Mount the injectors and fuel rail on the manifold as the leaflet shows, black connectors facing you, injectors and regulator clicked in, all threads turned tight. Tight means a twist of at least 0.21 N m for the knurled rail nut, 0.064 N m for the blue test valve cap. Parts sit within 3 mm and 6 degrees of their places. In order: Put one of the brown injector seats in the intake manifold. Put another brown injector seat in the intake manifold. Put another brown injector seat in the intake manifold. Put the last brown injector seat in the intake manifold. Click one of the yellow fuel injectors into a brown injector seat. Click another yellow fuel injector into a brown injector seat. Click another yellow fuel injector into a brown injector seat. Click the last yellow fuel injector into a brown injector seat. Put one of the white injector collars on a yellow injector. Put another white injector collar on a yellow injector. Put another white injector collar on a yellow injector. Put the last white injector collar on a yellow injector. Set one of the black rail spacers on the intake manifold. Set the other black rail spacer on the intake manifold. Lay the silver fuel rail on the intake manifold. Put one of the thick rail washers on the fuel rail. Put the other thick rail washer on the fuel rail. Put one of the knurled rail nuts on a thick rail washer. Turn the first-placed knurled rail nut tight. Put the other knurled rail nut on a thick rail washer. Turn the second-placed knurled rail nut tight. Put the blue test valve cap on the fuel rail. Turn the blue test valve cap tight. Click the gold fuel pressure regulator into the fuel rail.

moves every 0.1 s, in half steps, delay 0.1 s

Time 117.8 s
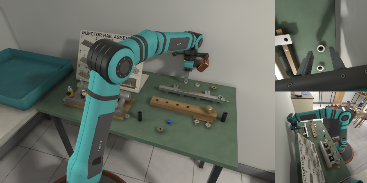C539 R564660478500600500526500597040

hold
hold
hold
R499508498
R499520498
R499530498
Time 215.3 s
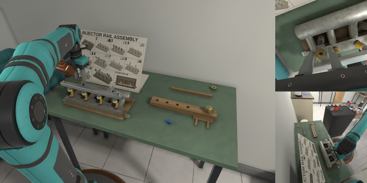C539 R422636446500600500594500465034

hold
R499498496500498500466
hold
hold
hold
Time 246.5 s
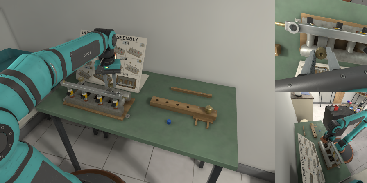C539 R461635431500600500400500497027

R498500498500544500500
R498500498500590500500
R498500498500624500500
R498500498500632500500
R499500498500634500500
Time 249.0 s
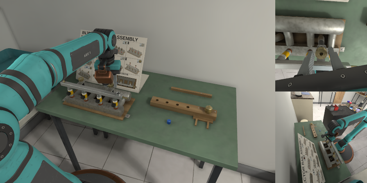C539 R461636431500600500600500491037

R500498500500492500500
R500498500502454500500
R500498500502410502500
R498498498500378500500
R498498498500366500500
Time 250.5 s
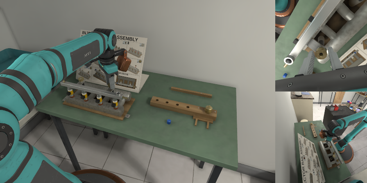C539 R461636431500600500440500580035

R500498497500364500500
R499498498501364502500
R499498498501364502500
R500498498500364502500
R500498498502364500500
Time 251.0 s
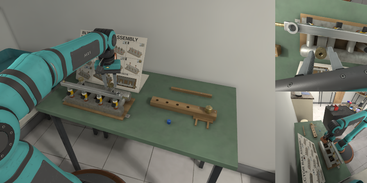C539 R461636431500600500401500488035

R499498497502364501500
R498498499500364500500
R499498499500364500500
R499498498500364500500
R499498498500364500500
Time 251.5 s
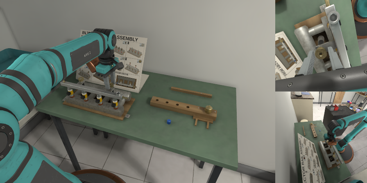C539 R461636431500600500460500408035

R500498498500364500500
R500498498500364500500
R498498498500364500500
R498498499500372500500
R498498499498410499500
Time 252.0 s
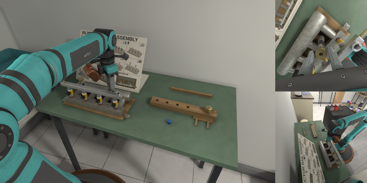C539 R461636431500600501559500419035

R499498499499454499500
R499498498
R499498498500498500465
hold
hold
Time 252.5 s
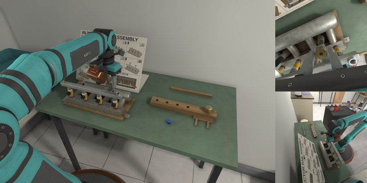C539 R461636431500600500586500449035

hold
R499498498500508500500
R499498498500546500500
R499498498500592500500
R499498498500622500500
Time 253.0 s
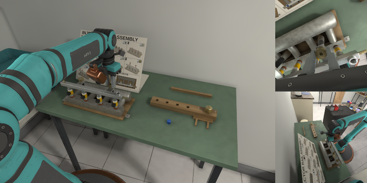C539 R461636431500600500582500442026

R499498499500634500500
R498498499500636500500
R498498499500636500500
R498498498500636500500
R498498498500636500500
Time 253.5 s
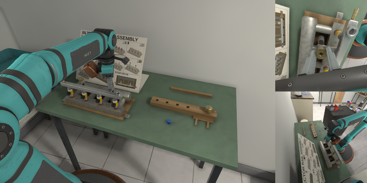C539 R461636431500600500497500400026

R500498498500636500500
R499498498500636500500
R499498498499636498500
R498498499498636499500
R499498497500636500500
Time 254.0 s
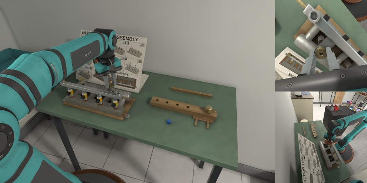C539 R461636431500600500412500452026

R499498498500636500500
R498498498500636498500
R498496498500636498500
R497496499499636498500
R499496498500636500500
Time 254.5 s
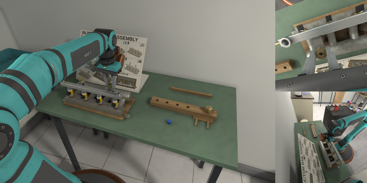C539 R462636431500600500414500551026

R499496499499636499500
R498496499498636499500
R499496497498636499500
R498496498500636500500
R498496498500636500500
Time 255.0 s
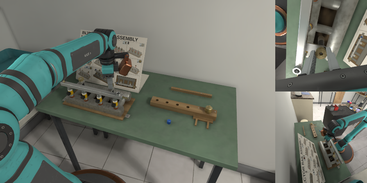C539 R462636431500600500501500600026

R498496498498636500500
R497496499498636501500
R499496498500638500500
R499496499500638500500
R498496499500630500500
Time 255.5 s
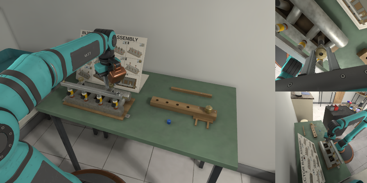C539 R462636431500600500587500550026

R498496499500590500500
hold
hold
R498496498500502500500
hold
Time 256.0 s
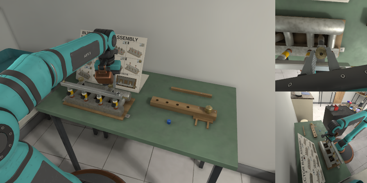C539 R461636431500600500600500491026

hold
R498496498500500500510
R498498498500492500509
R498498498500454500500
R498498498498410500500
R498498498498376500500
R498498500500364500500
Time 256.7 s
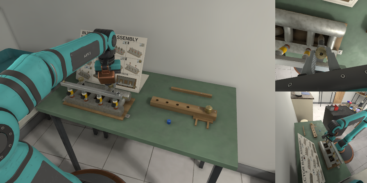C539 R461636431500600500599500514026

R500498500500362500500
R500498500500364500500
R500498497500364500500
R499498498501364502500
R498498496501364502500
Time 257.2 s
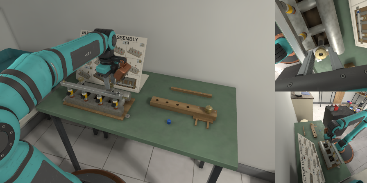C539 R461636431500600500538500592035

R498498498500364500500
R498498498500364500500
R499498498502364500500
R501498498502364501500
R500498497502364501500
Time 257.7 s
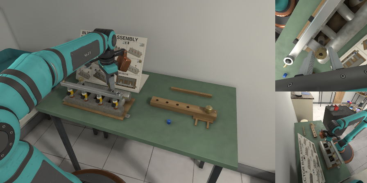C539 R461636431500600499440501580035

R499498498500364500500
R499498498500364500500
R500498500500364500500
R500498498500364502500
R498498498500364502500
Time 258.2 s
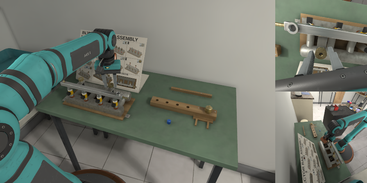C539 R461636431500600500401500488035

R499498497502364501500
R498498499502364501500
R499498499500364500500
R499498498500364500500
R499498498500364500500
